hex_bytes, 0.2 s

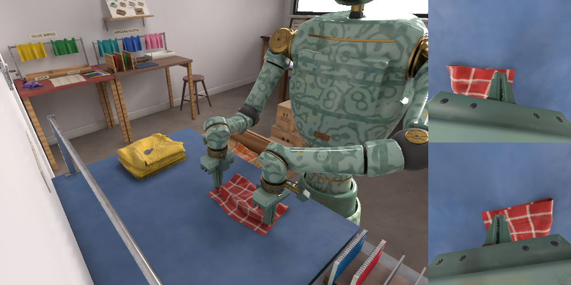R -11 578 717, -2 100 -1, 76 2 65, 2. L 137 578 541, -3 100 -1, -76 -3 -65, 2. Base. Camera 1376, -2 50 87, 100 4 0

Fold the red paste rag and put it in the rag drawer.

80085687E7DB7FD800FFF8027AD87D8368047F4FFF800800800
